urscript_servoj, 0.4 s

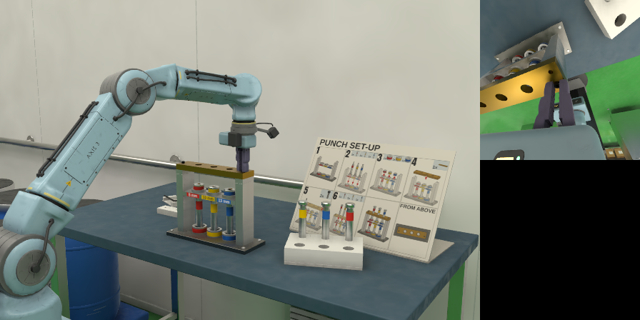R joints 3 37 -15 63 -21 98 144, 649 -109 225, 0 0 -100, -18 -98 0, 8. Torso joints 377. Base. Camera -463 -901 497, 80 58 -18, 59 -81 0
servoj([0.0514, 0.6509, -0.2605, 1.0913, -0.3588, 1.7059, 2.5192])
rq_move(226)
set_torso([0.377])
set_base([0.000, 0.000, 0.0000])

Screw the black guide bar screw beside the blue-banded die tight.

rq_move(173)
set_base([0.000, 0.000, 0.0001])
